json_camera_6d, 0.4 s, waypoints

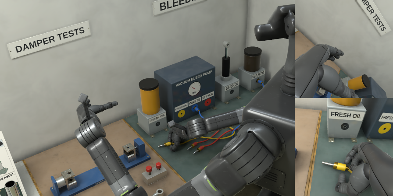R 98 213 1728, -38 79 47, -12 -55 83, 14, tips 17 26 106, 17 67 108, 6 43 74, -10 40 66, -21 39 59. L -161 19 1349, 50 -36 79, 85 1 -53, 96, tips 15 12 123, 21 -106 124, 4 -106 125, -13 -107 122, -28 -104 102. Base. Camera 1124, -8 -83 -54
{"right": {"position": [0.098, 0.213, 1.728], "rotation": [-0.916, -0.259, -0.308, -0.121, -0.551, 0.825], "gripper": 0.014, "thumb": [0.017, 0.026, 0.106], "index": [0.017, 0.067, 0.108], "middle": [0.006, 0.043, 0.074], "ring": [-0.010, 0.040, 0.066], "little": [-0.021, 0.039, 0.059]}, "left": {"position": [-0.161, 0.019, 1.349], "rotation": [-0.181, -0.934, -0.309, 0.848, 0.012, -0.530], "gripper": 0.096, "thumb": [0.015, 0.012, 0.123], "index": [0.021, -0.106, 0.124], "middle": [0.004, -0.106, 0.125], "ring": [-0.013, -0.107, 0.122], "little": [-0.028, -0.104, 0.102]}, "base": [0.000, 0.000, 0.000]}

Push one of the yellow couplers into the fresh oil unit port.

{"right": {"position": [0.098, 0.213, 1.729], "rotation": [-0.915, -0.259, -0.309, -0.122, -0.553, 0.824], "gripper": 0.014, "thumb": [0.016, 0.026, 0.106], "index": [0.017, 0.067, 0.108], "middle": [0.006, 0.043, 0.074], "ring": [-0.010, 0.040, 0.066], "little": [-0.021, 0.039, 0.060]}, "left": {"position": [-0.161, 0.019, 1.349], "rotation": [-0.179, -0.934, -0.309, 0.848, 0.013, -0.530], "gripper": 0.096, "thumb": [0.015, 0.012, 0.123], "index": [0.021, -0.106, 0.124], "middle": [0.004, -0.106, 0.125], "ring": [-0.013, -0.107, 0.122], "little": [-0.028, -0.104, 0.102]}, "base": [0.000, 0.000, 0.000]}
